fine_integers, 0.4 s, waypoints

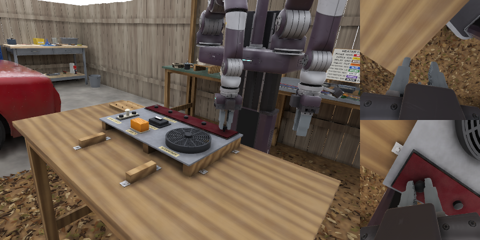R 303 96 85, 0 -1 -100, 71 -71 0, 19. L 247 346 132, 0 0 -100, -85 -53 0, 35. Base. Camera 1048 529 413, -70 -63 -35, -68 73 5
30329,9556,8517,28974,12012,-51,1853,24688,34576,13217,-27414,15291,-30,3451,0,0,0

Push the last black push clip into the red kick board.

30329,9556,6917,29008,12020,-40,0,24717,34527,13229,-27439,15299,-114,3451,-29,6,1
